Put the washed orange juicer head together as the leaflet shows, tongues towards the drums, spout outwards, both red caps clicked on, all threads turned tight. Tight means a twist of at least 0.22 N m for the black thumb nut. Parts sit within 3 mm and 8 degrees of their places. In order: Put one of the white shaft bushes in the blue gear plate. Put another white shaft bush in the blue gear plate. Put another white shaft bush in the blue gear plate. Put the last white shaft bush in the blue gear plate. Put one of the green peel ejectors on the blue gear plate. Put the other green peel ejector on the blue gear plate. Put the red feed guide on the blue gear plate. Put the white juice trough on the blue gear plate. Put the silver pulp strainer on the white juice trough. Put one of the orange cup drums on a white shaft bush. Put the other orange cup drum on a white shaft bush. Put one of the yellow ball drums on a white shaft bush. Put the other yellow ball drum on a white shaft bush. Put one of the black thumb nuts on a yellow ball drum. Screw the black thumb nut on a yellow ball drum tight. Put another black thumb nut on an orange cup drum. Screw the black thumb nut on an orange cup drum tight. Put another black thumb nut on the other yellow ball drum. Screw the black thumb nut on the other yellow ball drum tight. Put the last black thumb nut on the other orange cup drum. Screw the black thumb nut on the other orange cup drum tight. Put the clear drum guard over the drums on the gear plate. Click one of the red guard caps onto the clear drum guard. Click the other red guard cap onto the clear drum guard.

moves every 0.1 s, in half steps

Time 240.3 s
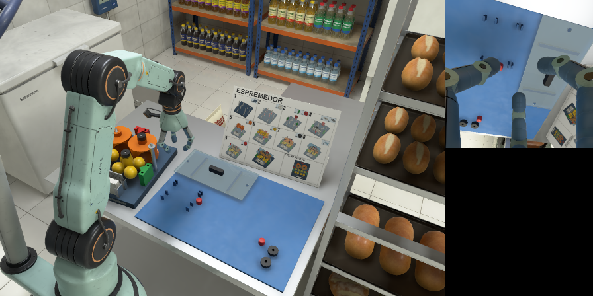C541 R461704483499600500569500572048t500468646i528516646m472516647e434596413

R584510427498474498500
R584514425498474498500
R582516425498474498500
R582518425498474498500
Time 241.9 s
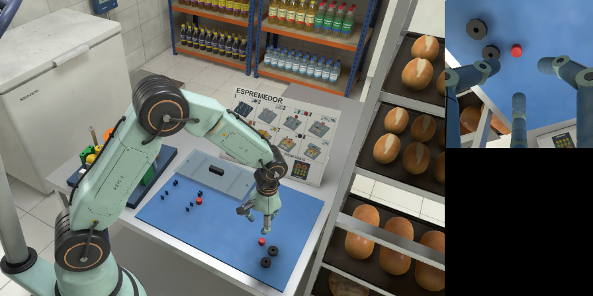C541 R531728420499600500488499599048t500468646i528516646m472516647e468607404

R551562454500458498500
R533556471500464498500
R515546486498472498500
R505526497498482498500
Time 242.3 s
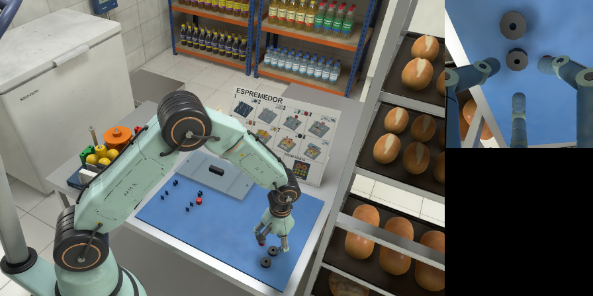C541 R539740413499600500461499592048t500468646i528516646m472516647e479616403

R502508500
hold
hold
R500522500
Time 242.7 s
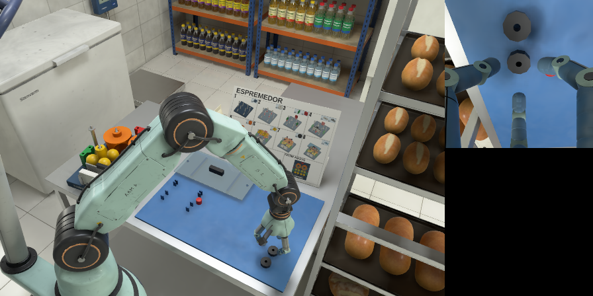C541 R539742413500600500459500591048t500468646i528516646m472516647e479616403

R500544500t500503500i497499500m503498500
R500548500t500505499i492496498m508495498
R500536500t500502500i498499500m502498500
R498520500t500508498i490494496m510494496
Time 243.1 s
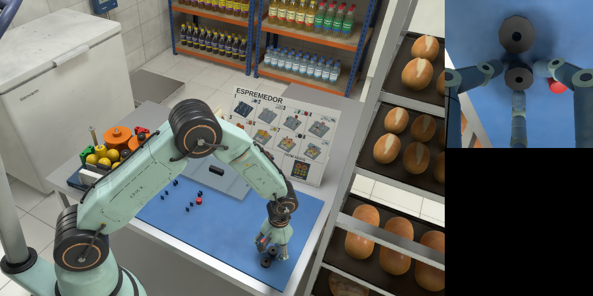C541 R539751413500600500459500591039t500472646i523514646m477513646e484621404

Rt500499501i502501501m498501501
R500500502
Rt500502501i500500502m501500502
hold
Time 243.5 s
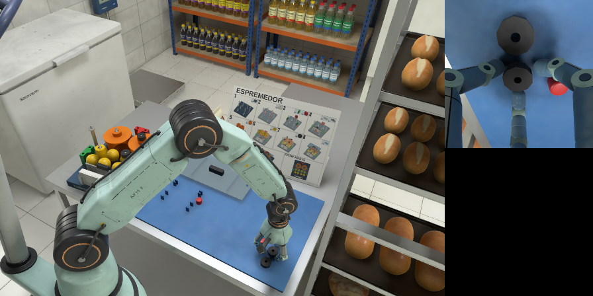C541 R539751413500600500459500591036t500474646i523513647m478513647e484622404

hold
Rt500504500i496498500m504498500
Rt500508497i489493495m511493495
Rt500517492i478487488m522487487
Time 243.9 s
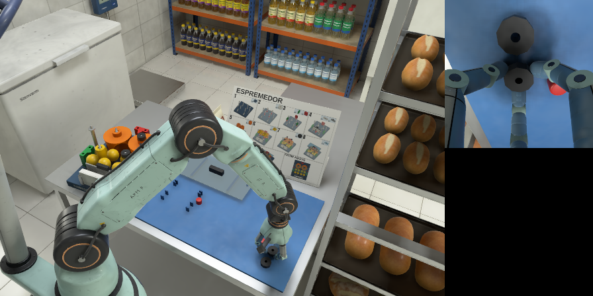C541 R539751413500600500459500591028t500478646i519511646m482511646e484622404

Rt500522489i473484482m527484482
Rt500520490i476486484m524486484
Rt500519490i477486485m523486485
Ri478486486m523487486
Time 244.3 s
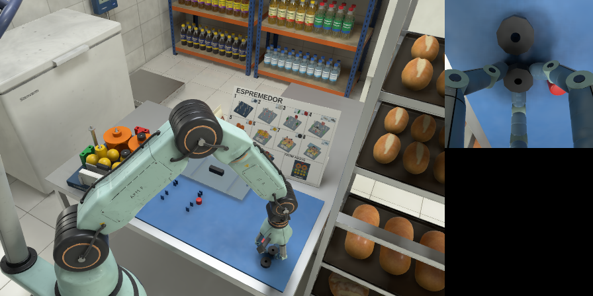C541 R539751413500600500459500591026t500478646i518511645m483510645e484622404

hold
R500496500500498500500t500521489i476484484m525485483
R498478502500488500500t500522488i475483483m526484482
R492456509500474500500
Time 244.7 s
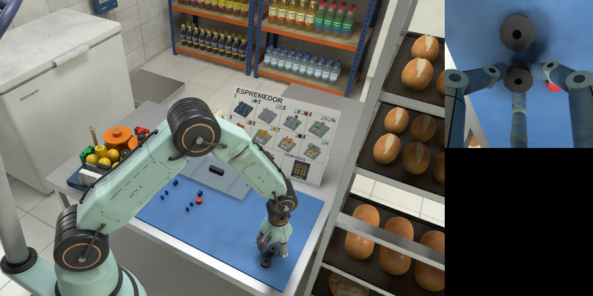C541 R538748413500600500453500588026t500479646i518511645m483510645e483620404

R476442524500458500500
R458436542500444500500
R442438555500442500500
R430446563500448502500
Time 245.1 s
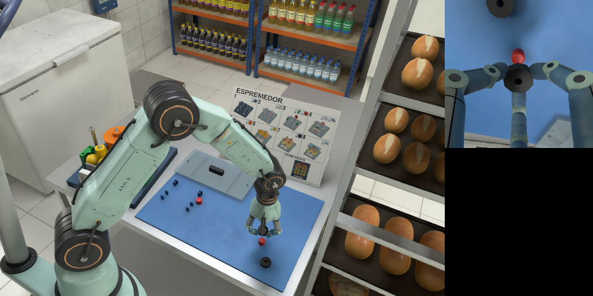C541 R528734423500600500422500563026t500479645i518511645m483510645e471611406

R424452566500452502500
R424458566500458502500
R419462567500460500500
R418466565500462500500
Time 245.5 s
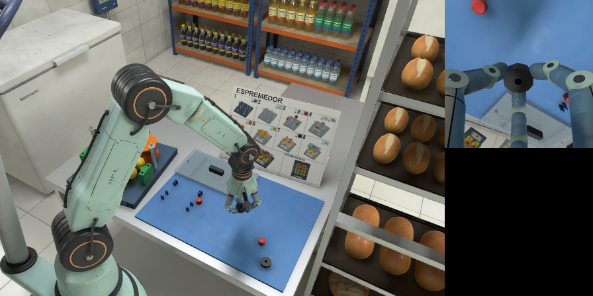C541 R511725438501600500406501534026t500479645i518511645m483510645e457602409

R418468565500466502500
R416470565502466502500
R414472562502466502500
R412474562500466502500i476482483
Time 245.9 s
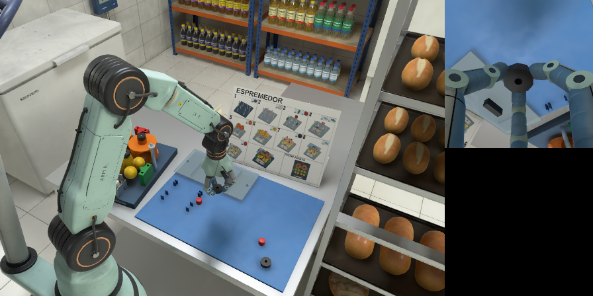C541 R492719452501600500400501508026t500479645i518511645m483510645e445597409

R412476562500468502500
R413478560502470502500
R408478561502468502500
R409480557500468502500
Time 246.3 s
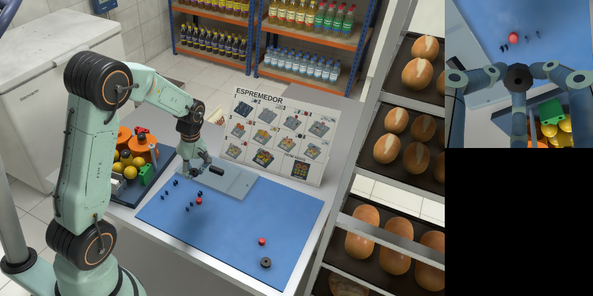C541 R472714465501600499401501483026t500478645i518511645m483510645e437595409

R409482557500470502500
R407484557502470502500
R405484555502468502500
R403484554502468502500
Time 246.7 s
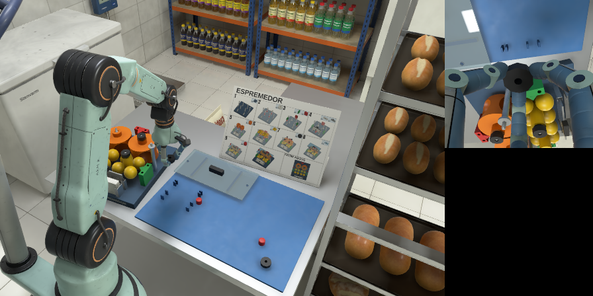C541 R451710477501600500408501460026t500478645i518511645m483510645e432594410

R402488552500468502500
R402490550500466502500
R400490550500466502500
R402492548502466502500
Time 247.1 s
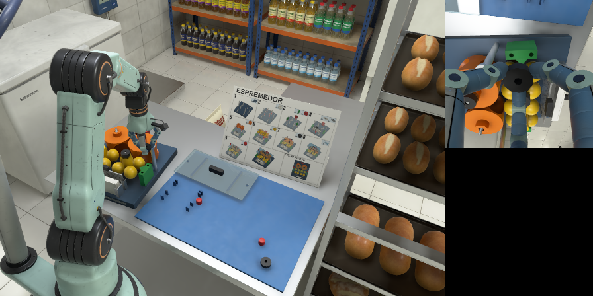C541 R430707488501600499422500438026t500478645i518511645m483510645e427596415

R398496547502464502500
R399496545500462502500
R399500544500458502500
R397504543502454502500
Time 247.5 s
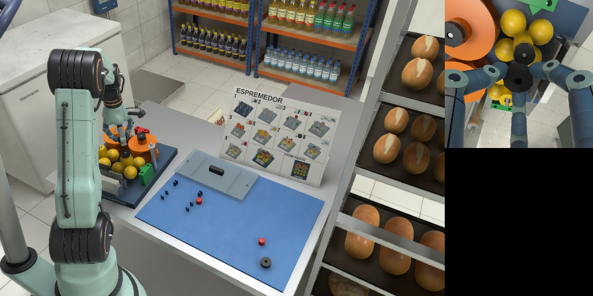C541 R407707498501600499445500417026t500478645i518511645m483510645e421599423

R398508541502450502500t500523488i476482483m525483483
R402514536500446502500
R416522528500442502500
R440528520502444502500
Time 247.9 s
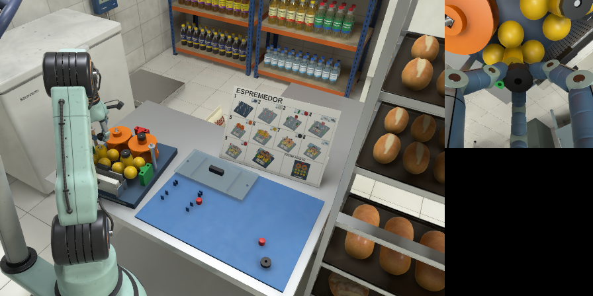C541 R387710505501600499484499401026t500478646i518510645m483510645e412605432

R468528511502456500500
R487526502500472500500
R496516499500486502500
R500504500
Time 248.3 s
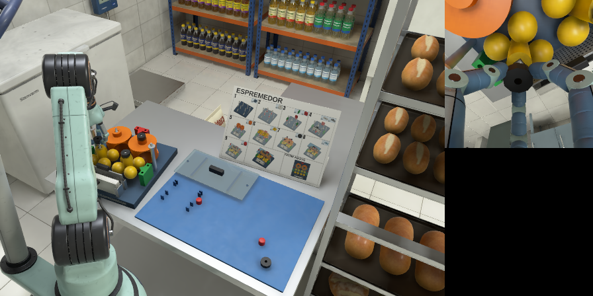C541 R384715505500600499503499400026t500478646i518510645m483510645e409608435

hold
hold
R500508498504502499500
R498514498506500499500
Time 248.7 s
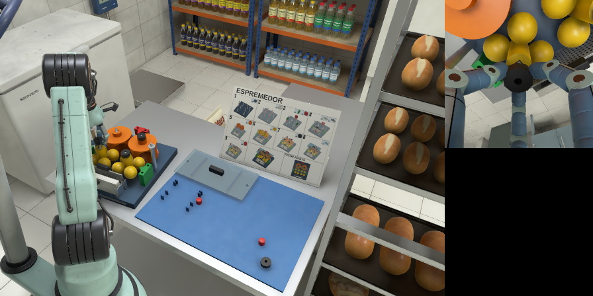C541 R384716505500600501502501400026t500478646i518510645m483510645e410608435

R498514498
R500516500
R500518500
R500516500500508500500
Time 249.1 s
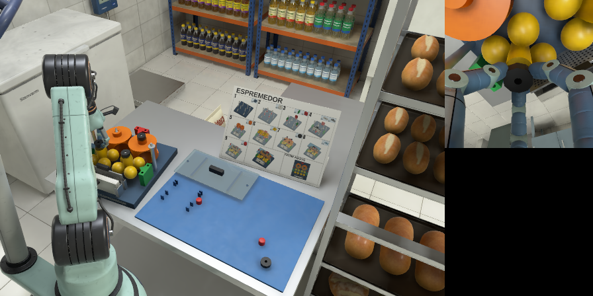C541 R384719505500600502502502400026t500478646i518510645m483510645e409608436

R500510502500546500500i476481483m524483483
R500504502500586500500
R500502502500604500500
R499502504500606500500
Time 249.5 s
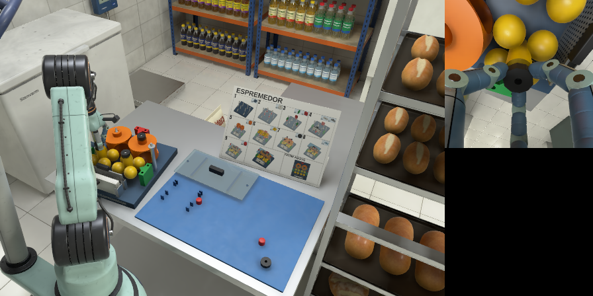C541 R384720505502600501442502419026t500478645i518510645m483510645e409609436

R501502504500608500500
R502502502500608500500
R502502502500610500500
R504502503500608500500
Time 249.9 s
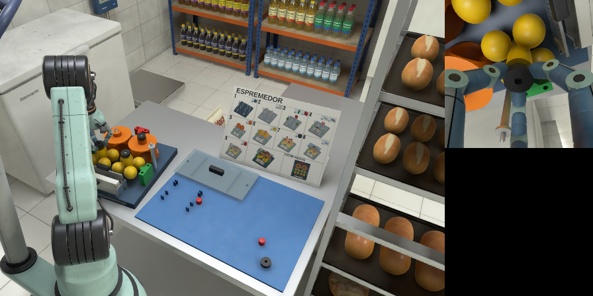C541 R384720506503600500401502487026t500478645i518510645m483510645e408610437

R504502503500608500500
R504502503500608500500
R504502501500606500500
R504502501500606500500
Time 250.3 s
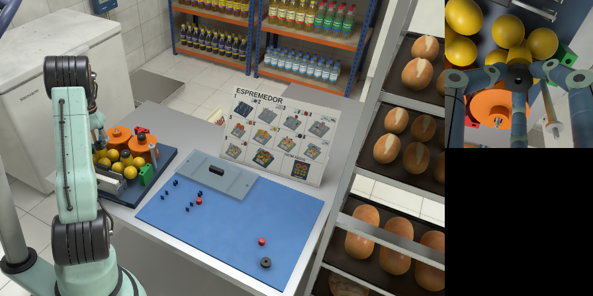C541 R384720506502600498422503562026t500478646i519510645m483510645e408610438

R504502501500610500500
R504502499500610502500t500523487m523482484
R504502499500608502500
R502502498500608500500t500522488i477483485m521483486
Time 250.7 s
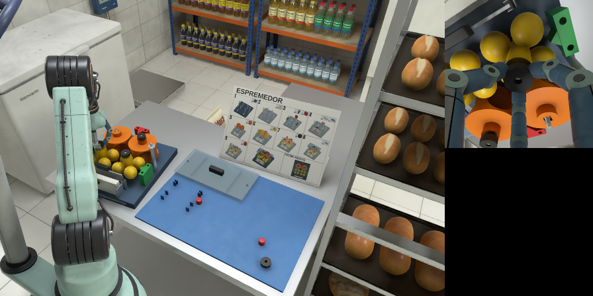C541 R385720506499600497492502600026t500478645i519510645m483510645e409610438

R502502498500608500500t500520490i480485488m518485489
R503502496500608500500t500519491i482486489m516486490
R501502496500608500500t500518492i483486490m515487491
R500502498500608500500t500517492i484487490m514487491
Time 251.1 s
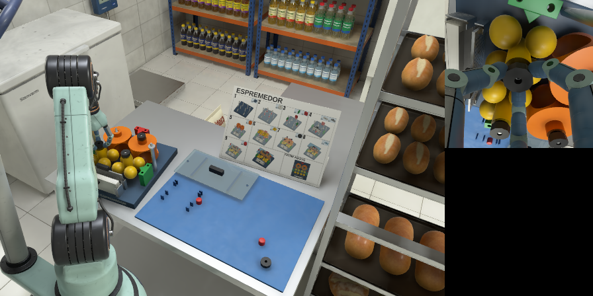C541 R385720505498600499568502573026t500478646i519509646m483509645e410610437

R500502498500608502500t500516492i484487491m513487492
R498502498500608502500t500516493i485488492m513488493
R498502498500608500500m513489493
R498502498500608500500
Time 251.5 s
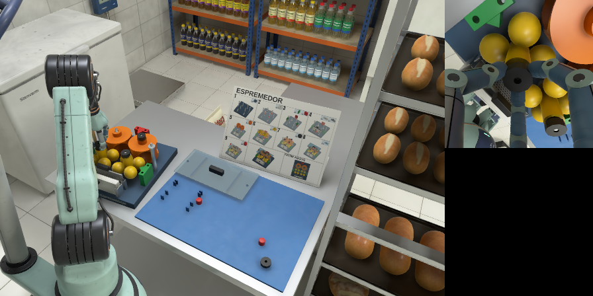C541 R385720505498600501600502501027t500477646i519509646m482509646e410609437

R498502500500608500500
R498502500500608500500t500516493i486489492m512489493
R496502501500608500500
R498502502500602500500i487490493
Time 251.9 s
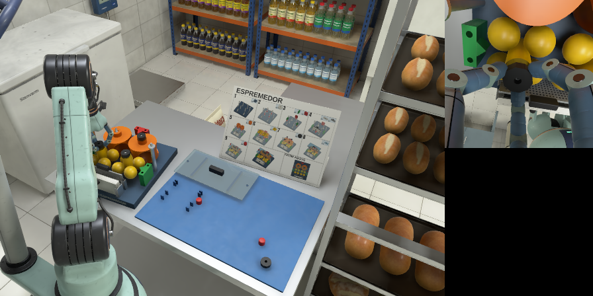C541 R384720505499600502569502428027t500477646i519509646m482509646e410608436

R498502502500560500500t500515493
R500502502500520500500m512489493
R500502502
hold
Rt500512495i490492495m509492495
Rt500504499i497497499m503497499
Rt500499500i501500500m499500500
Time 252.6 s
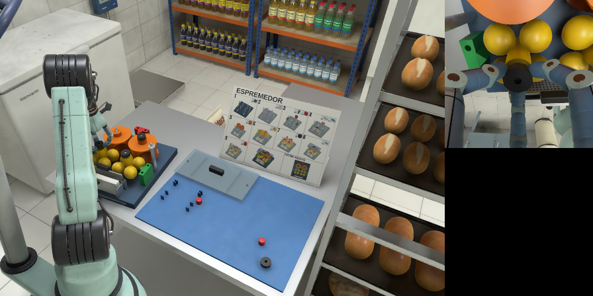C541 R384720505499600502555502416028t500477646i519510646m481510646e410608436

Rt500497500i503501500m497501500
Rt500497500i503501500
Rm498501500
Rt500500499
Rt500501500
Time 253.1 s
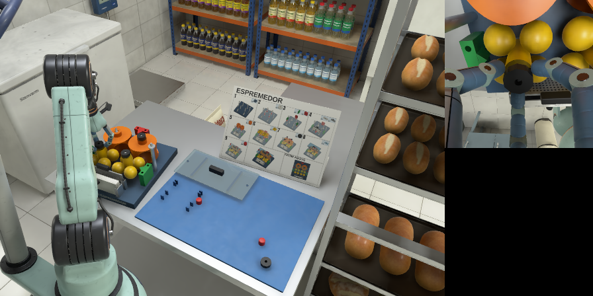C541 R384720505499600502555502417034t500474646i522512646m478511646e410609436

R500500500500494500500t500499500i501501500m498502500
R500500500498458498500i502502500
R500498502494418497500t500498501m498502501
R500498502496400497500
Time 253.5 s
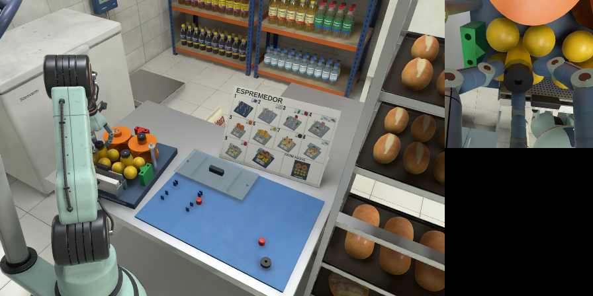C541 R384720505500600500579500438038t500473646i524513646m477513646e409609437

R502498502500398500500
R502498502500396500500
R500498502500400500500
R498500502500400500500
